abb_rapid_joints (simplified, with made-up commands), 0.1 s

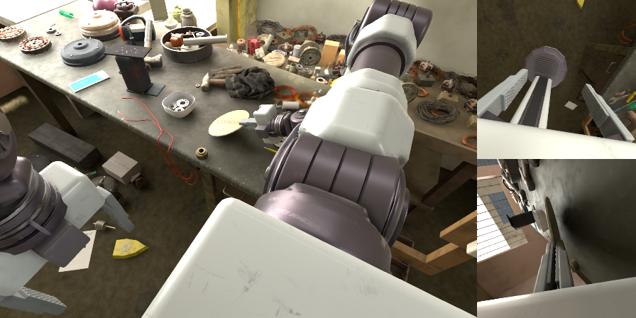R joints -6 95 -79 102 60 -8 -4, 369 -581 62, 90 -7 -44, -44 3 -90, 2. L joints 127 -2 -88 122 -69 31 -140, 303 -62 288, 0 0 -100, 0 -100 0, 104. Torso joints 655. Camera 89 -70 625, 30 -54 -79, -87 -49 0
T_ROB_R: MoveAbsJ [-5.5,94.7,-79.4,101.8,59.8,-8.4,-4.2], v10, fine, tool0;
T_ROB_R: g_MoveTo 2.5;
T_ROB_L: MoveAbsJ [127.0,-1.6,-88.4,121.7,-68.7,30.9,-140.1], v10, fine, tool0;
T_ROB_L: g_MoveTo 104.0;
Set_torso [655.4];

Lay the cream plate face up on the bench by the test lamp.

T_ROB_R: MoveAbsJ [-5.5,93.8,-79.4,101.0,59.8,-8.4,-4.4], v50, fine, tool0;
T_ROB_R: g_MoveTo 0.2;
T_ROB_L: MoveAbsJ [127.0,-1.6,-88.4,121.8,-68.7,30.9,-140.0], v10, fine, tool0;
